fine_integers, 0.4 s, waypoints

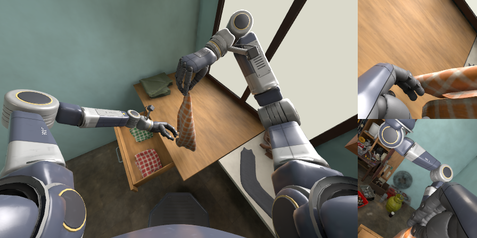R 431 -21 1247, -22 35 -91, -48 78 41, 0, tips 11 42 123, 21 48 125, 4 47 125, -13 47 122, -27 49 109. L 438 30 928, -56 -74 -38, -79 32 53, 33, tips 15 -22 124, 23 -71 125, 6 -71 125, -10 -40 66, -21 -39 60. Base. Head 0 52. Camera 110 0 1506, 61 0 -79, 0 -100 0
43117,-2078,124667,8094,-28486,-6104,0,1130,4244,12343,2148,4812,12489,401,4720,12527,-1276,4725,12177,-2741,4902,10875,43794,2977,92838,13698,-14117,2050,3312,1493,-2249,12420,2346,-7056,12522,638,-7066,12531,-1000,-4018,6628,-2096,-3924,5993,0,0,0,12,9060

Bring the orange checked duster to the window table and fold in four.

43124,-2103,124673,8093,-28479,-6103,0,1986,7757,10359,1778,2700,11389,514,3646,11904,-1276,4719,12178,-2739,4887,10869,42039,311,91392,13674,-14138,2066,3388,1506,-2234,12421,2344,-7027,12529,636,-7035,12512,-1004,-4018,6645,-2054,-3927,5995,-15,-5,1,15,9064
